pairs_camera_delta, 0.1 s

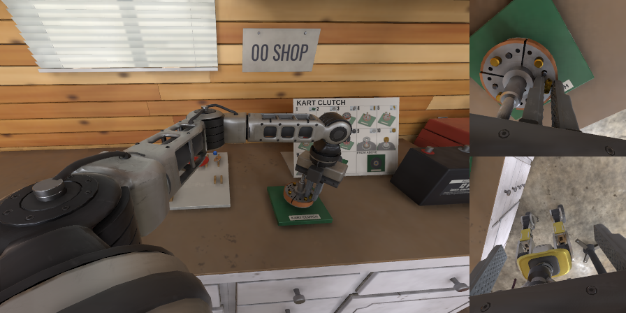R 285 3 20, 0 84 54, 64 42 -64, 110. L 224 111 517, 0 84 53, 73 36 -58, 11. Base. Head 50 33. Camera 446, 0 -84 -54

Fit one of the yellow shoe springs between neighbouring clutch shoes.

R: position x=+0 y=+0 z=+0 | L: position x=+0 y=+0 z=+0 grip=+11 | base forward=+0 left=+0 turn_left=+0.0
